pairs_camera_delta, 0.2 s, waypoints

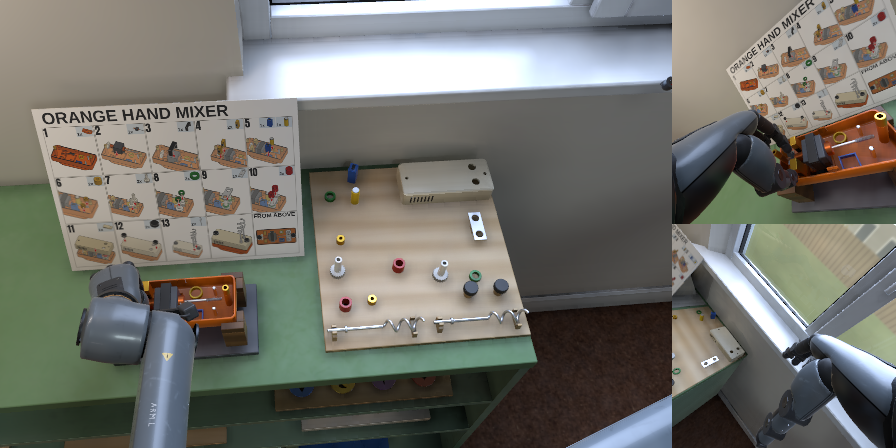R 500 -156 837, -4 54 84, -40 -78 48, 96, tips 17 -13 122, 29 106 123, 6 107 125, -18 107 121. L -302 125 943, -6 47 88, 42 81 -40, 13, tips 17 -26 124, 25 -67 125, 6 -44 74, -13 -41 66. Camera 1011, 4 -53 -84

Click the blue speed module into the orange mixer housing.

R: position x=+1 y=+0 z=+0 rotation rx=+0.1 ry=-0.1 rz=-0.3 thumb thumb_x=+0 thumb_y=+0 thumb_z=+0 index index_x=+0 index_y=+0 index_z=+0 | L: position x=+14 y=-19 z=-16 rotation rx=-0.1 ry=-0.2 rz=+0.3 grip=+1 thumb thumb_x=+0 thumb_y=+0 thumb_z=+0 index index_x=+0 index_y=+1 index_z=+0 middle middle_x=+0 middle_y=+0 middle_z=+0 ring ring_x=+0 ring_y=+0 ring_z=-1
